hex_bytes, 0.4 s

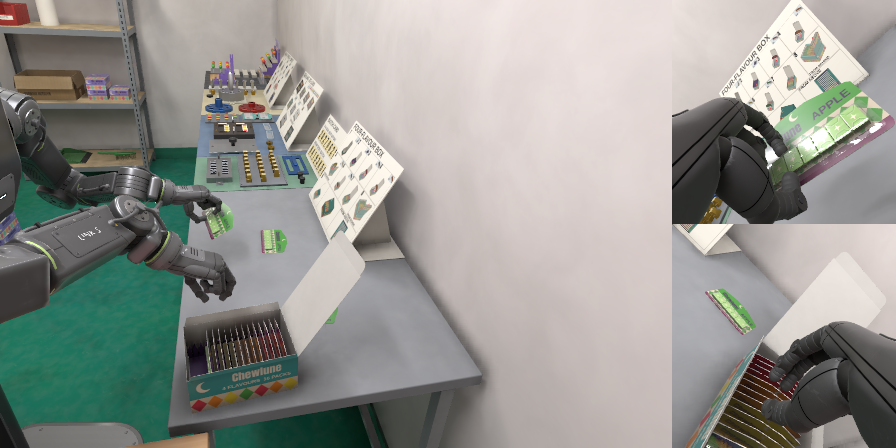R -188 491 599, 13 99 4, 94 -13 30, 16, tips 13 25 104, 20 53 105, 5 54 106, -8 34 53, -18 33 49. L -285 533 959, 40 88 26, -80 47 -37, 8, tips 14 -24 91, 16 -52 92, 6 -38 53, -8 -35 48, -18 -34 43. Base. Camera 643, 3 49 87, 100 -6 0

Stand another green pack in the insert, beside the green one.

CA997651A86A82F6F2E1E8008427F17EE7EF8007FD7D07F08008008007FB7F280FA866726CDD63737723FFF8008008008008008008008008008077EA7ED7FB7F47F5800800800
